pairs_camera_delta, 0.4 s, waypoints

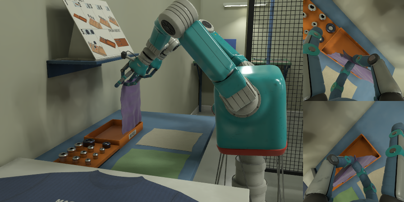R -51 -125 1514, -65 67 37, 69 72 -8, 0, tips 0 -7 120, 85 0 117, 0 5 119, -75 0 122. L -114 -78 1321, -64 67 37, -70 -71 7, 0, tips 0 7 121, 75 0 122, 0 -6 120, -75 0 122. Base. Camera 488, -1 -98 -22

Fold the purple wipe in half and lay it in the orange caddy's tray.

R: position x=-22 y=+5 z=+0 rotation rx=+0.6 ry=-0.7 rz=+1.3 grip=+1 thumb thumb_x=+0 thumb_y=+7 thumb_z=-4 index index_x=+0 index_y=+0 index_z=+0 middle middle_x=+0 middle_y=-10 middle_z=-7 ring ring_x=+0 ring_y=+0 ring_z=-1 | L: position x=-22 y=+4 z=+0 rotation rx=+0.4 ry=-0.7 rz=+1.4 thumb thumb_x=+0 thumb_y=-10 thumb_z=-6 middle middle_x=+0 middle_y=+13 middle_z=-8 ring ring_x=+0 ring_y=+0 ring_z=+0 | base forward=+0 left=+0 turn_left=+0.0
